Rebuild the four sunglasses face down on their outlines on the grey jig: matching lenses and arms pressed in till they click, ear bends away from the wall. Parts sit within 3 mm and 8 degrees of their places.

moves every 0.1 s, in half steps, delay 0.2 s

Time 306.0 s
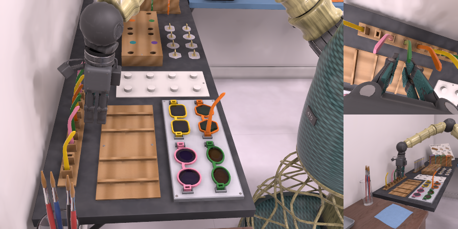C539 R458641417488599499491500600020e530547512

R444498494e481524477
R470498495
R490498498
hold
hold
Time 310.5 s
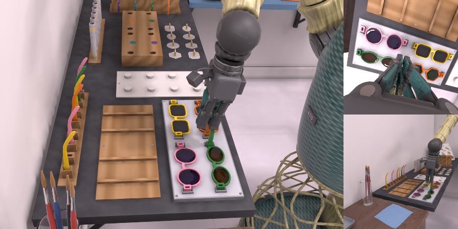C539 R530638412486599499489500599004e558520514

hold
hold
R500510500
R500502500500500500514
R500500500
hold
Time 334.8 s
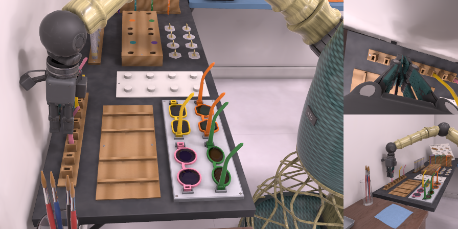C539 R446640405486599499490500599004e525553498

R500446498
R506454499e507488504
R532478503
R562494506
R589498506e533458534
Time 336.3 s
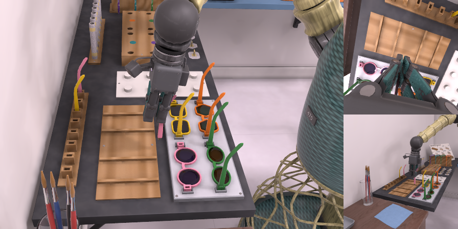C539 R503632409485599499490500600004e549527513

hold
hold
hold
R516506502498500500500
R530510503
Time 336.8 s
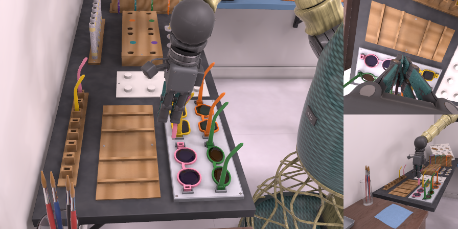C539 R507633409486599499491500600004e551526513

R526514502
R513516499
R502520498500500498500
R500520500e488510499
R500522500e488510497
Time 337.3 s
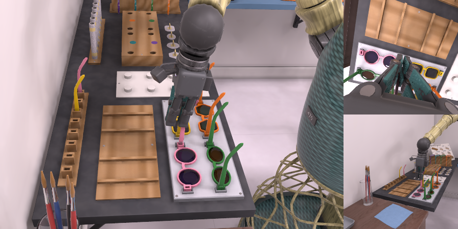C539 R512637410486599498491500600004e552525513

R500522500e491506496
R500522500
hold
hold
R500512500
R500502500500500502514
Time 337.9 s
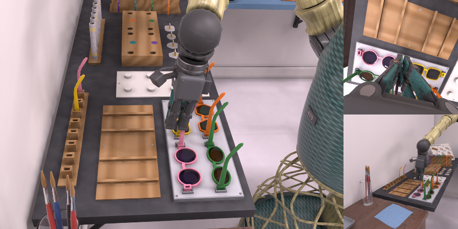C539 R512638410487599498491501600004e550526513

R500500500
hold
R500498500500500500500
R496498499
R470500497
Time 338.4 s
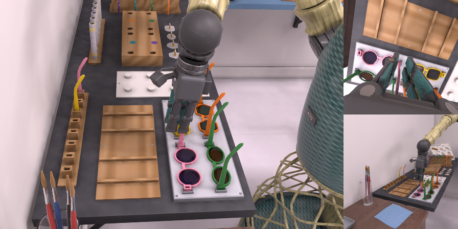C539 R512638410487599498491501600020e551525513

R440500495e473522494
R416502500e464532498
R403504511e462534504
R408504535e470532522
R417504557e478528542
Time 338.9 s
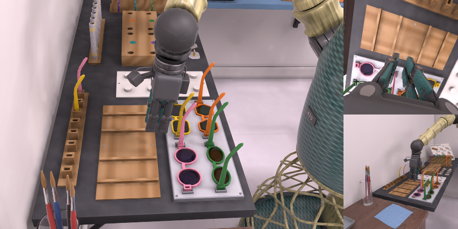C539 R492639411487599498491501600020e544532513

R427506572e484526552
R428506576e488524553
R428506576e489526551
R427506572e488528544
R419504558e482530527
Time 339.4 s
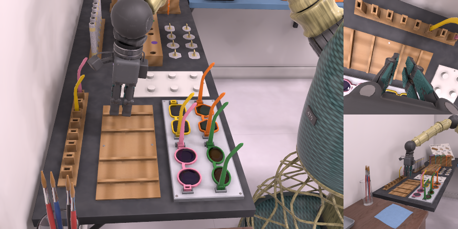C539 R473640429487599498491501600020e539540526

R409504539e474534508
R411504515502498500500e468534487
R416502498e467532472
R430500492e472526469
R448500493e479520475
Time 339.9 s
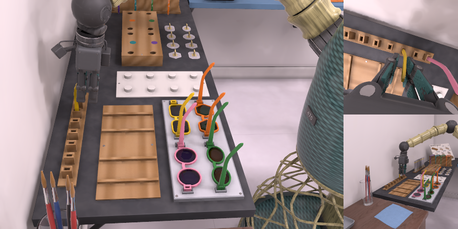C539 R450641437488599498490501599020e531549527

R473500494
hold
hold
R500498500500500502500
R500500500500500502480
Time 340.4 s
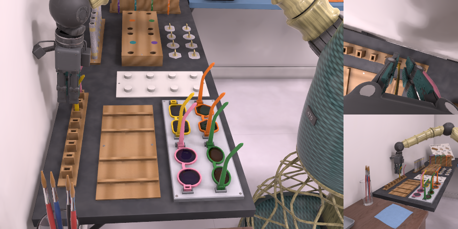C539 R443641436487599498490500599020e528552523

hold
hold
hold
R500496500
R500474500
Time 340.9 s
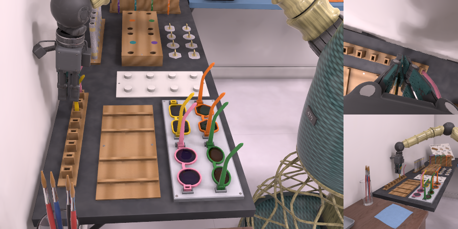C539 R443641436486599498490500599004e528552523

R500454498
R502448498
R506456499e511488505
R532476503e516484518
R564492506e528474531
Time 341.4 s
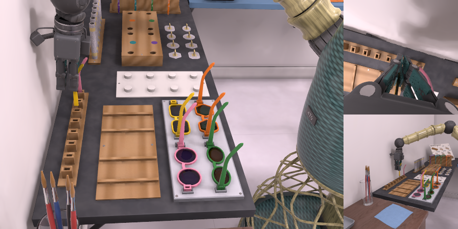C539 R443631436486599498490500599004e531548524

R591498514e539466544
R601502523e548464552
R603506533e551468556
R601508543500502498500e552474561
R601508545e553476563
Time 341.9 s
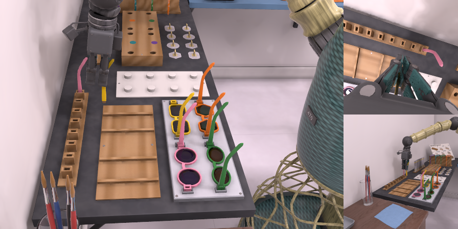C539 R466631441485599498490500599004e542539536

R601508541e553478557
R605508534e552478551
R603506525e548480542
R587506515e539484529
R562504506e527488516
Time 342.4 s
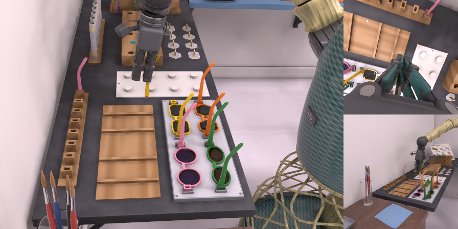C539 R497633452485599498491500600004e557532551

R533502501e512494509
R510500500e503500503
Re500502500
hold
R504500499
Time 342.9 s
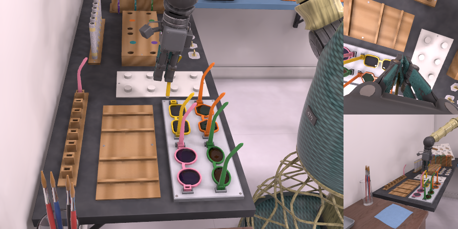C539 R503634453486599498491500600004e561531553

R516504502
R528508502
R522510501502498500500
R510512500e494504501
R502518498500500498500
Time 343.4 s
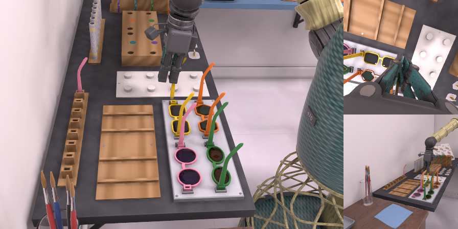C539 R508635453485599499490499599004e563530553

R500520500
R502522498
R502522498
R500520500
hold
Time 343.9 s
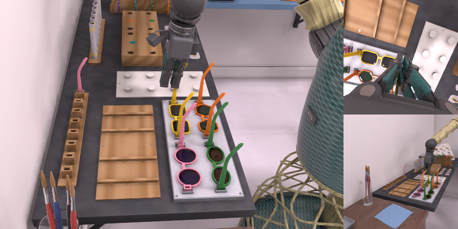C539 R508639453486599499490499599004e561531552

hold
hold
R502510500
R500502500500500502514
R500500500
R500498500500500500500
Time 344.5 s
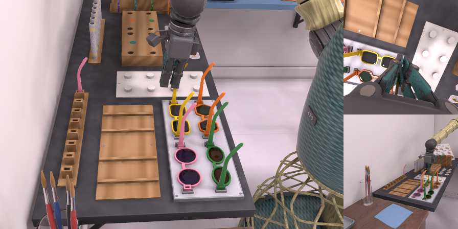C539 R508639453486599499490500599004e561531553

hold
R496500499
R472500496e484510497
R442500495e470516489
R415502495e461522483
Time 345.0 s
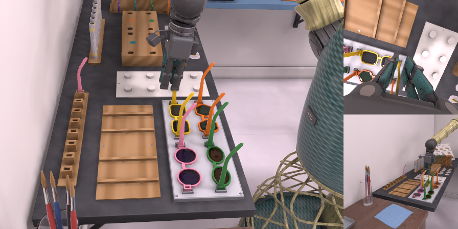C539 R507639453486599499490500599020e560531552

R402502499e457526482
R398502508e460530487
R399504520e463530492
R400506527e466530496
R400506527e464532494
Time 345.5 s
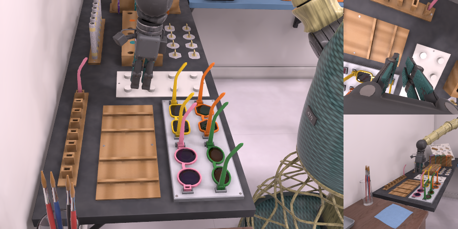C539 R482639454487599499490500599020e549539549

R399506520e462532485
R399504510e460532477
R407502502e460530468
R415500495e462526467
R432498493e470520469
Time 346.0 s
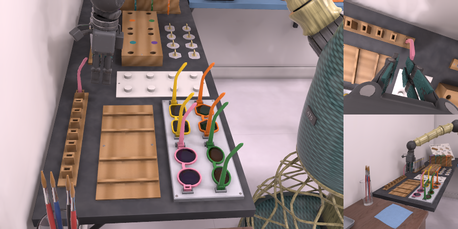C539 R455640459487599499490500599020e538548544

R450498495e479516477
R472500496
hold
R500498498
hold
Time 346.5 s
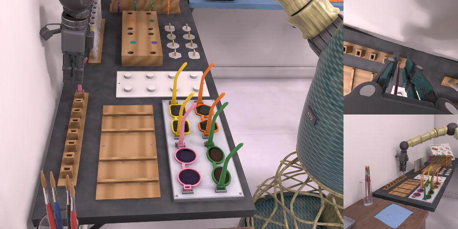C539 R441641458487599499490500599020e532552538

hold
hold
R500498500500502500480
hold
hold
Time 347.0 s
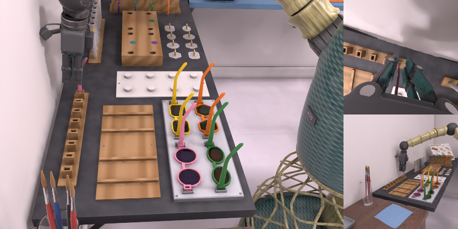C539 R441640457486599499491500600017e533552538

hold
R500488500
R500464500
R502448498
R502448498e512486503
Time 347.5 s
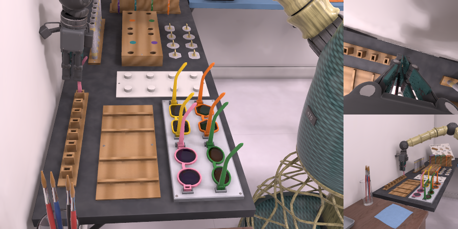C539 R441637457486599499491500600004e534551538

R518466502
R546486506
R575496496e535474528
R591498477e534472520
R581502450e524472495
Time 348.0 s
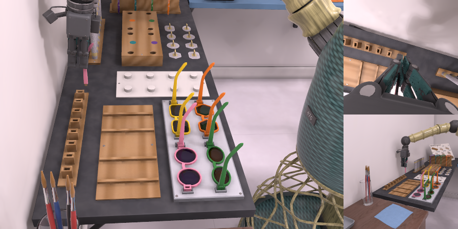C539 R453629457485599499491500600004e540545542

R565502422e504476462
R549504402e491480439
R540504396e489482430
R540502396e489484428
R541502399e491486428
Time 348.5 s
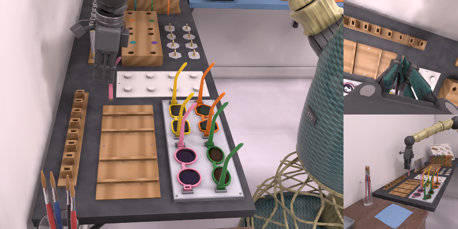C539 R467630437486599500491499600004e541538531

R539502398e494488427
R539502400e494492425
R541502399e497492423
R541502399498500502500e497494421
R539502398e499496422
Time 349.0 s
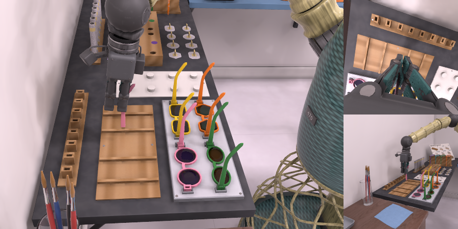C539 R478631409486599500491499600004e540535510

R539502400e499500420
R543504401e502500418
R550504405e507498422
R565504420e516492436
R584502447e527480461
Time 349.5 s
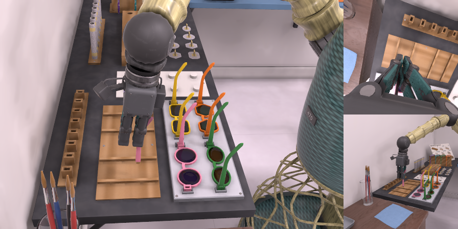C539 R490632382486599499491500600004e541534488

R586502474e531474482
R574502492e526476495
R547504500e514486503
R520502504e505496505
R503500503e499502504
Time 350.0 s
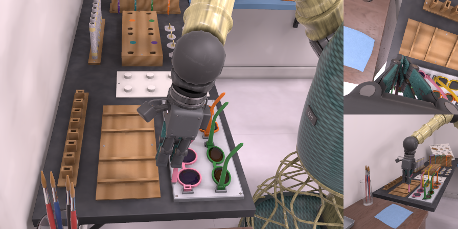C539 R510633375485599498491500600004e548528482

hold
hold
R518504502
R532508505502502500500
R528510504
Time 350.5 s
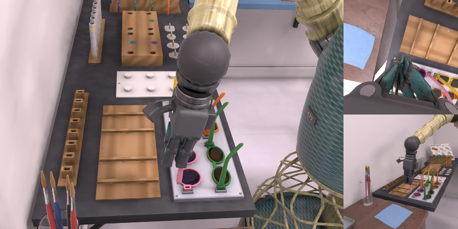C539 R511633375486599498491500600004e548528483

R514514503
R502518502500500498500
R500520500e486510499
R500522498
R500524500
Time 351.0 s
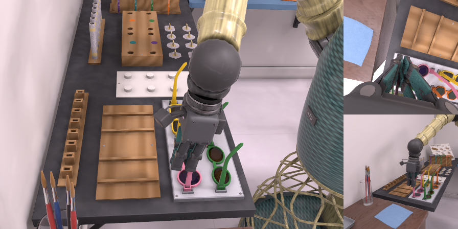C539 R515637376486599500492499600004e549528481

R500520500
hold
hold
R502510500
R502502500500500502514
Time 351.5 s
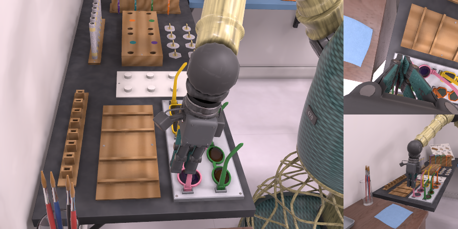C539 R515638376487599499492499600004e548528481

R500500500
hold
hold
R496498499
R470500497
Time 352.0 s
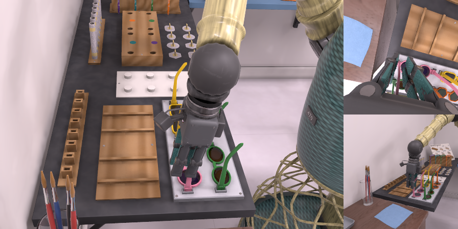C539 R515638376486599499492500600020e549528481

R440498495e471526500
R417486494e465534502
R413468493500500500540e473528500
R440436495500500500540e493506505
R470412495500500500540e510488510
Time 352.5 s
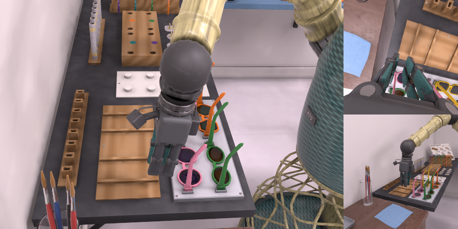C539 R499635375487599499492499600023e543534481

R488414497500500502537e516482510
R494440499
R496468499
hold
hold
